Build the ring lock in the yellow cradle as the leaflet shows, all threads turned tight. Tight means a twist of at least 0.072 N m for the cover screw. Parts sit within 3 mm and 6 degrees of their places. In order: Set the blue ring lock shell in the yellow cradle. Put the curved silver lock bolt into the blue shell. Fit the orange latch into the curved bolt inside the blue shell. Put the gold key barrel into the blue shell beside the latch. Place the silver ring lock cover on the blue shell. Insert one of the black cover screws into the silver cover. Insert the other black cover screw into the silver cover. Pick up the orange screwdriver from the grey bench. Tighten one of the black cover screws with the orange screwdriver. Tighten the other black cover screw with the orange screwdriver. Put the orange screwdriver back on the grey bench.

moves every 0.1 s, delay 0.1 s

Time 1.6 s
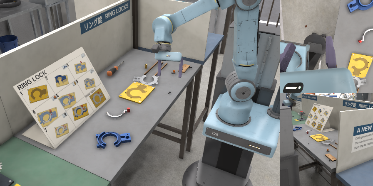C534 R519644494491584446402501518072e598569516

hold
R497499498500503500500
R491499496501509500500
R486502494505515499500
R482508493509521497500
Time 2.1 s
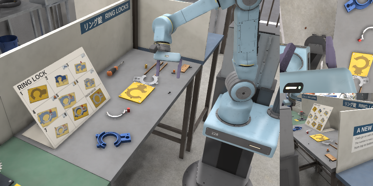C534 R516644493487585448404501526072e598569516

R480514492511525495500
R480517493511526494500
R480520492508527496487
R478525491503529499500e481504488
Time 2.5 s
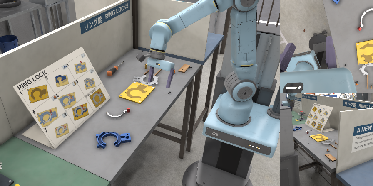C534 R508650490478592469420501559071e594569514

R477528490497528504500
R477529489493526510500
R480525492492522512500
R487518495494514510500
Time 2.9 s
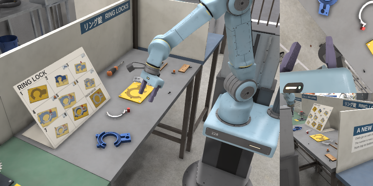C534 R498662485460588476449500586059e587571509

R493511498496507507500
R495508499498505505500
R495508498498505505500
R495508497498505505500
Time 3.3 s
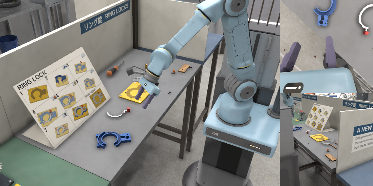C534 R495667484449583477459500591059e583572509

R495507499498505505500
R495508497498504505500
R495509498498504505500
R494512499498506505500e480508524
